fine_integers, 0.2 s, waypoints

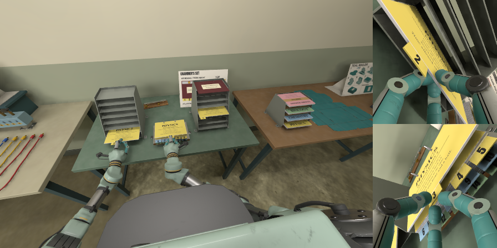R 567 8 89, 95 0 -31, -31 0 -95, 11, tips 0 -13 147, 12 7 146, -12 7 147. L 616 319 67, 100 1 -6, 6 0 100, 0, tips 0 9 146, 4 -4 146, -5 -4 146. Base. Head -9 47. Camera 103 -11 719, 67 -11 -73, -16 -99 0
56733,818,8943,-14340,14363,-10445,1084,0,-1338,14671,1165,677,14650,-1153,687,14701,61645,31899,6748,12522,12605,11819,0,0,861,14579,435,-429,14581,-532,-435,14566,0,0,0,-1606,8196

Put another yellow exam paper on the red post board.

56481,836,8935,-14343,14357,-10463,1046,0,-1313,14711,1149,639,14661,-1135,648,14669,61416,31832,6943,12381,12436,11907,4292,0,-2158,12343,-2948,1676,10990,2870,1666,11050,-19,1,0,-1606,8196
